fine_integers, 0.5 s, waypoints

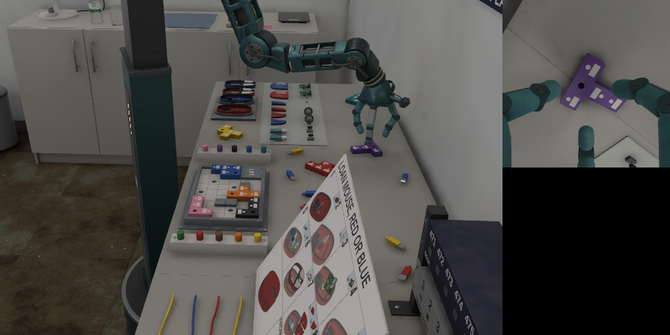R 466 -242 54, 0 0 -100, -99 13 0, 61, tips 0 -39 152, 34 19 152, -33 19 152. Base. Camera -278 -1464 687, 27 84 -47, 95 -30 0
46616,-24240,5436,20666,-23642,-30,6072,0,-3863,15191,3362,1941,15223,-3337,1926,15218,0,0,0

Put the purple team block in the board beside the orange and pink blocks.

46612,-24298,3262,20697,-23626,-13,6047,0,-3789,15188,3309,1920,15217,-3283,1905,15212,0,0,2
